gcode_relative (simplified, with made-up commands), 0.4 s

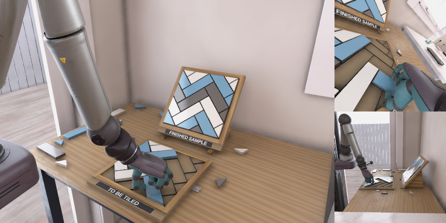R 312 -306 17, 0 0 -100, 59 -81 0, 21, tips 17 22 107, 17 70 108, 7 45 63, -10 42 56, -22 42 51. Base. Camera -192 -581 501, 84 38 -40, 41 -91 0

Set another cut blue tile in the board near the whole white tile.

G91 G1 X0.0 Y0.0 Z0.0 A0.0 B0.0 C0.0 S30.4
M100 (thumb) -1.7 -6.5 0.9
M100 (index) -1.3 8.6 -0.5
M100 (middle) 0.0 -1.0 5.3
M100 (ring) 0.5 0.0 2.9
M100 (little) -0.5 -1.1 3.3
